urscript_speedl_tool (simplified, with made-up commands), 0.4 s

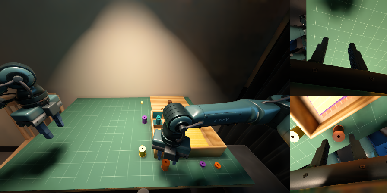R 82 386 191, 0 100 0, 96 0 -29, 44. L -340 294 249, 0 100 -1, -3 1 100, 44. Base. Head -1 31. Camera 1260, 0 52 86, 100 0 0

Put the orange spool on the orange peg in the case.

right: speedl(in_tool([0.000, 0.000, 0.013, 0.00, 0.00, 0.00]), a=5)
right: rq_move(154)
left: speedl(in_tool([0.000, 0.000, 0.000, 0.00, 0.00, 0.00]), a=5)
left: rq_move(152)
set_base([0.000, 0.000, 0.000])
set_head([0.00, 0.00])
